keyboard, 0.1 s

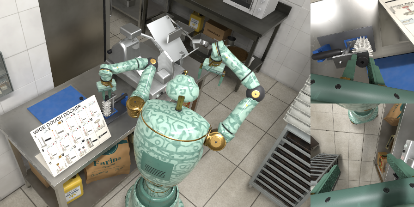R 417 1039 1256, 0 100 0, -91 0 41, 110. L -169 1304 1329, 0 100 1, -92 0 -39, 26. Base. Camera 1498, 8 71 70, 99 -11 0

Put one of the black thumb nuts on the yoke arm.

L> e11 x10
